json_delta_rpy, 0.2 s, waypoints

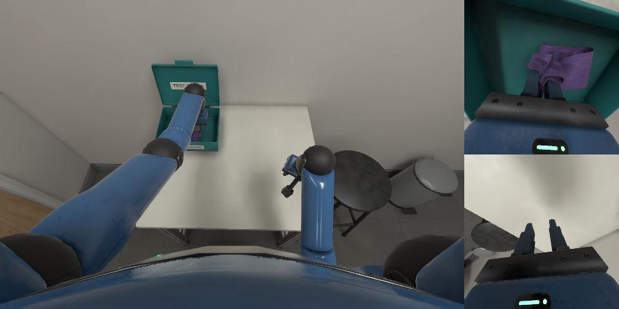R 400 -205 936, 27 1 -96, 45 88 14, 32. L 669 165 827, 0 13 -99, 3 99 13, 17. Base. Head 0 60. Camera 95 1 1600, 50 0 -87, 0 -100 0

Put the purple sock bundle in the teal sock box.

{"right": {"position": {"x": 0.9, "y": -0.3, "z": -0.4}, "rotation": {"roll": -0.3, "pitch": 0.5, "yaw": -0.1}}, "left": {"position": {"x": 0.6, "y": 0.2, "z": -3.7}, "rotation": {"roll": -0.7, "pitch": 0.1, "yaw": 0.2}, "grip": 0.18}, "base": {"forward": 0.6, "left": 0.3, "turn_left": 0.0}, "head": {"pan": 0.5, "tilt": -0.4}}
